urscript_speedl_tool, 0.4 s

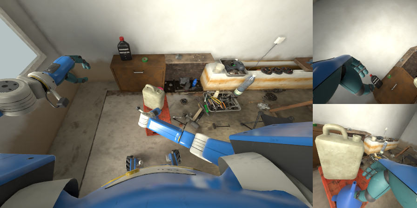R -23 741 404, -22 91 35, 85 0 53, 51, tips 15 14 124, 21 80 126, 4 80 126. L -291 307 356, 14 79 60, -17 62 -77, 33, tips 15 -23 124, 21 -71 125, 4 -71 125. Base. Head -7 57. Camera 1152, 0 84 55, 100 0 0

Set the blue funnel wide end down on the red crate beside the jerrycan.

speedl(in_tool([-0.010, -0.031, -0.203, 0.00, 0.00, 0.00]), a=5) # right
rq_move(90) # right
set_thumb([0.000, 0.000, 0.000]) # right
set_index([0.000, 0.000, 0.000]) # right
set_middle([0.000, 0.000, 0.000]) # right
speedl(in_tool([0.000, 0.000, 0.000, 0.00, 0.00, 0.00]), a=5) # left
rq_move(167) # left
set_thumb([0.000, 0.000, 0.000]) # left
set_index([0.000, 0.000, 0.000]) # left
set_middle([0.000, 0.000, 0.000]) # left
set_base([0.000, 0.000, 0.000])
set_head([0.00, 0.00])
